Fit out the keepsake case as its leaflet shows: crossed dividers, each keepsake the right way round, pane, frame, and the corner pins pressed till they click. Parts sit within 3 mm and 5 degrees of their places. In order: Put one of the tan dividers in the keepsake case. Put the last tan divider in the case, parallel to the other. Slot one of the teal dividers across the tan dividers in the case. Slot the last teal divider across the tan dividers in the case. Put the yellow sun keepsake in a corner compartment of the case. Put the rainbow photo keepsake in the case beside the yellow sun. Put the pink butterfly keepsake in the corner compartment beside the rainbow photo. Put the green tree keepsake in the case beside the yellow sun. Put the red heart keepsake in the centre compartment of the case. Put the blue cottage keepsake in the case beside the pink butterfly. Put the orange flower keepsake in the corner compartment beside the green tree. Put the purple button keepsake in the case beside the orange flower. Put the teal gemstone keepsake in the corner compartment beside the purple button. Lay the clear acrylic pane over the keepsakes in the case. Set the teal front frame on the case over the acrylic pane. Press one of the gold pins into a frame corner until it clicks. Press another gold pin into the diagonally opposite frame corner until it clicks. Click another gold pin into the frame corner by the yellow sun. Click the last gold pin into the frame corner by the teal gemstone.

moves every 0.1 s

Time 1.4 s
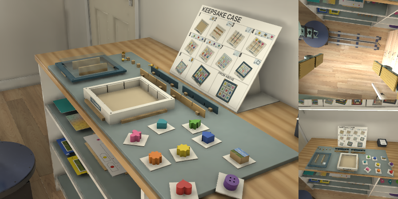C525 R341556477500600500548500412176e320384554

hold
B500497503
B500490511
B500480523
B500469535
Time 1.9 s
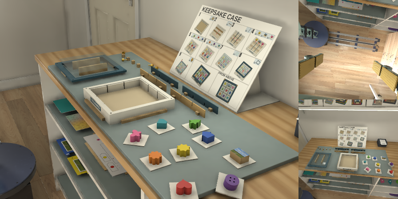C525 R347555475501600500551499414176e324384551

B499459546
B497451555
B495444563
B492438569
B488434573
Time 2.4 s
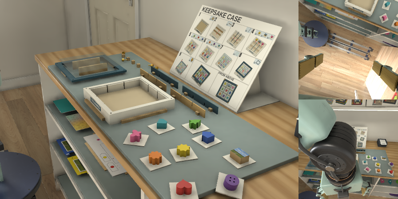C525 R396555465500600499569500428176e352384536

B484432575
B481433576
B477436575
B475440572
B474446566
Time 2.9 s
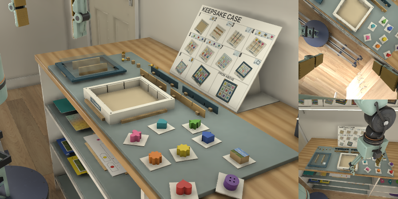C525 R447555462499600499586501449176e387384520

B474454559
B477462551
B480470541
B484479531
B490487519
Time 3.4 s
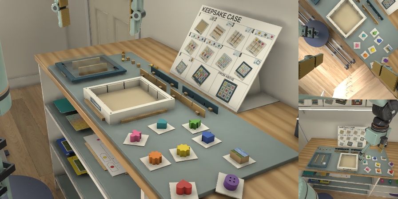C525 R472556465499600500593501463176e406384512

hold
hold
hold
hold
hold
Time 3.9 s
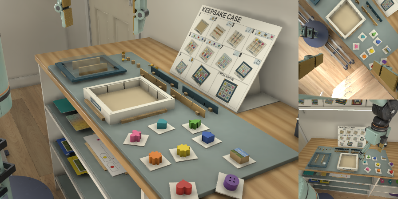C525 R472556466500600500593500464176e407384511

hold
hold
hold
R500503500e500503500
R500509500e500509500
R500516500e500516500
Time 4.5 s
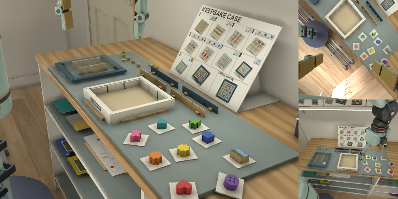C525 R472558466500600500593500464176e407385511

R500521500e500520500
R500525500e502523499
R500526500e502523499
R500525500e502523499
R500522500e500521500
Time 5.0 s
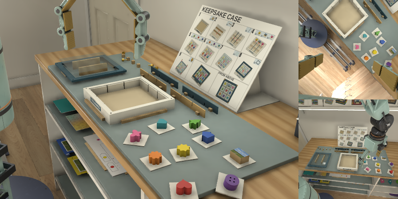C525 R472571466500600500593500464176e408397510

R500521500e500521500
R500520500e499520501
R500520500e500521500
R500521500e500521500
R500520500e500521500
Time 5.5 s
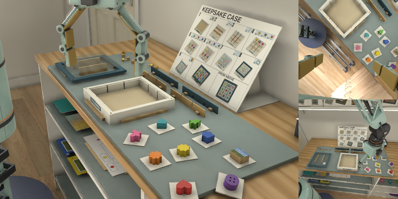C525 R472582466500600500593500464176e408408510

R500520500e499521500
R500521500e500521500
R500522500e500521500
R500521500e500521500
R500520500e500521500
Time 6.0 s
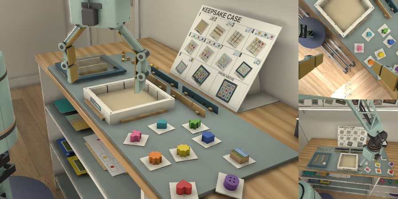C525 R472593466500600500593500464176e408419510

R500520500e500521500
R500519500e499520501
R500515500e497519502
R500509500e497513502
hold
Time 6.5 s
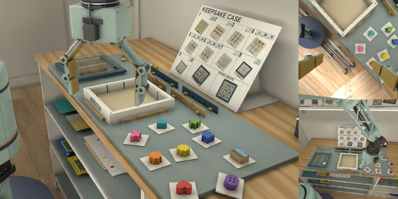C525 R472601466500600500593500464176e407429511

hold
R500501500
hold
hold
R501499505500509500460
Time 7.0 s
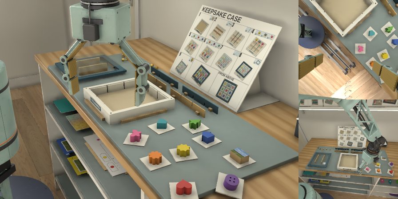C525 R472601466500600500593500463176e407429511

R503498511500519500460
R505496523500528501460
R507494533500532501500
R509493541500533501460
R509492545501533501460
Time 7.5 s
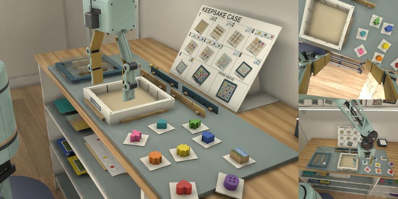C525 R476598481499600499559500420136e407426519

R510492549501532501460
R510491551501532500460
R511492551501531500460
R511493551502530500460
R512493551502529500460
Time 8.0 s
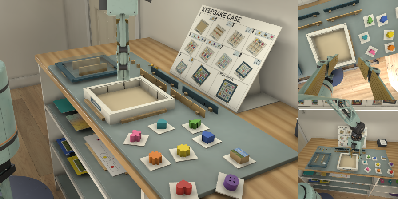C525 R481594505498600499511499401078e407423534

R511493551502529499460
R512493551502529499466
R512493552502529499500
R513494552502529499500
R512494552502529499500
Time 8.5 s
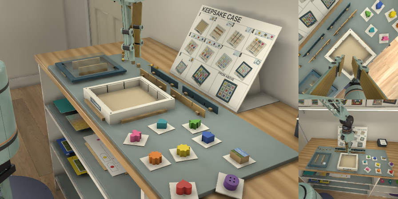C525 R488590535499600498453498412030e406421547

R513495551502529499500
R513497551502530499500
R513499545503529499500
R512501539503526499500
R511503528503519499500
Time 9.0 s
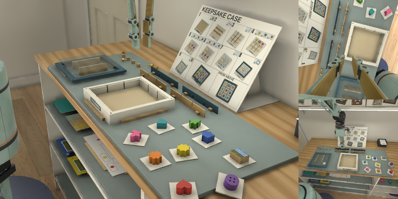C525 R494589558500600498416499446030e409422559

R509506519502511500500
R505505509502504500500
hold
hold
hold
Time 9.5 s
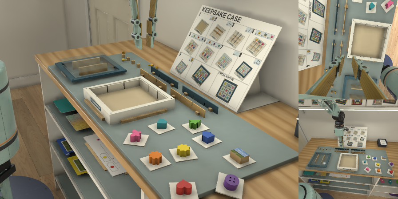C525 R496590562500600500412500452030e411423560

R504512506
R508525514
R512538521
R512541522
R512539520
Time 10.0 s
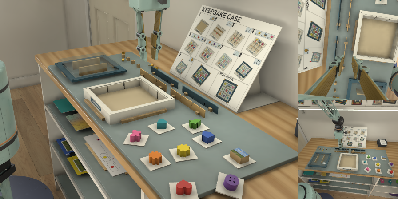C525 R501606570499600499412499452030e424430564

R510534516501499498500
R506526510
R503519505
R501510502
hold
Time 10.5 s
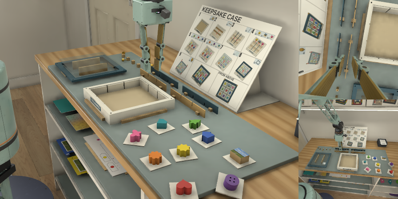C525 R503617574500600500413500451030e433437568

hold
hold
R499511499500500500484
R500522499
R501525500
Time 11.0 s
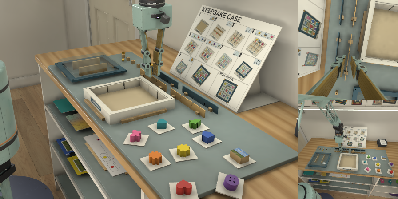C525 R503622573500600500413500451015e436439568

R500518500
R500509500
hold
hold
R500500500500501500486
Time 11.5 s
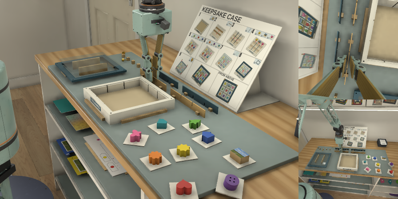C525 R503626574501600500413501451014e440441568

hold
R500500500500500500500
hold
hold
hold
R500491500
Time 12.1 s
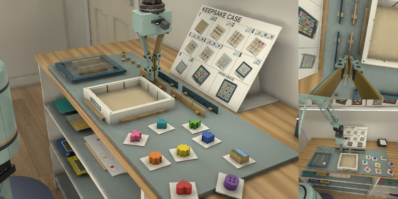C525 R503626573501600500413501451002e440441568

R500480500
R499470498
R499468495
R495474487
R492482477
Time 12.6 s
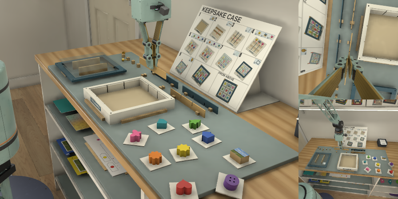C525 R502612571501600500413501451002e430434566

R488493465
R485498457
R484501452
R484500452
R484500454
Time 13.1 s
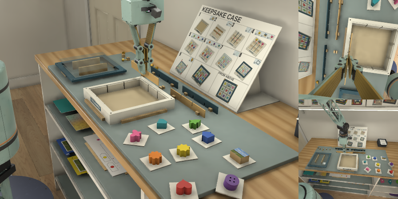C525 R496611552501600502413502451002e424430553

R485501458
R488504466
R492507475
R495512486
R498514494
